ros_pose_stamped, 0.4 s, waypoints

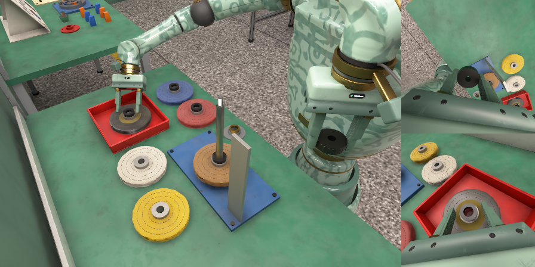R 606 -367 54, 33 65 -69, 89 -46 0, 60. L 342 234 347, -1 0 -100, 85 -52 -1, 45. Base. Camera 642 450 675, -25 -67 -70, -92 38 -4
right_pose: {position: {x: 0.6060, y: -0.3674, z: 0.0538}, orientation: {x: -0.784, y: -0.478, z: -0.339, w: 0.206}}
right_gripper: {position: 0.0600}
left_pose: {position: {x: 0.3418, y: 0.2342, z: 0.3466}, orientation: {x: -0.872, y: -0.489, z: 0.004, w: 0.003}}
left_gripper: {position: 0.0452}
base: {forward: 0.0000, left: 0.0000, turn_left: 0.000}

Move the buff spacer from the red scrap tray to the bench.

right_pose: {position: {x: 0.6058, y: -0.3672, z: 0.0543}, orientation: {x: -0.784, y: -0.478, z: -0.339, w: 0.207}}
right_gripper: {position: 0.0243}
left_pose: {position: {x: 0.3419, y: 0.2342, z: 0.3470}, orientation: {x: -0.872, y: -0.489, z: 0.004, w: 0.003}}
left_gripper: {position: 0.0351}
base: {forward: 0.0000, left: 0.0001, turn_left: 0.000}
